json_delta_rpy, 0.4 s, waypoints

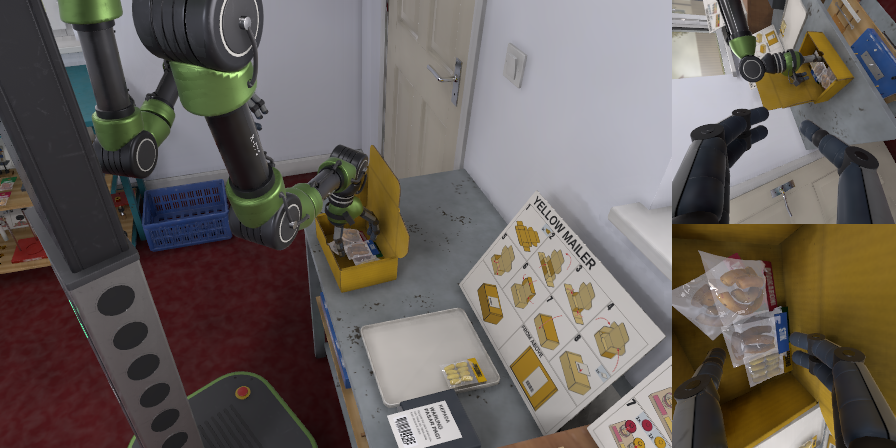R 492 -59 70, 44 -17 -88, 82 -32 47, 73, tips 0 -75 145, 12 15 147, -12 16 146. L 387 236 325, 36 -84 -42, -2 44 -90, 34, tips 0 26 145, 12 -25 147, -12 -25 147. Base. Camera -201 -859 977, 47 62 -63, 79 -62 -3

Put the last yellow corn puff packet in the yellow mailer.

{"right": {"position": {"x": -10.1, "y": 3.8, "z": 67.8}, "rotation": {"roll": 1.3, "pitch": 4.1, "yaw": 0.0}, "thumb": {"thumb_x": 0.0, "thumb_y": -0.3, "thumb_z": -0.1}, "index": {"index_x": 0.0, "index_y": -0.7, "index_z": -0.2}, "middle": {"middle_x": 0.0, "middle_y": -0.3, "middle_z": 0.2}}, "left": {"position": {"x": 0.0, "y": 0.1, "z": 0.0}, "thumb": {"thumb_x": 0.0, "thumb_y": -0.3, "thumb_z": -0.1}, "index": {"index_x": 0.0, "index_y": 0.6, "index_z": -0.2}, "middle": {"middle_x": 0.0, "middle_y": 0.7, "middle_z": -0.6}}}
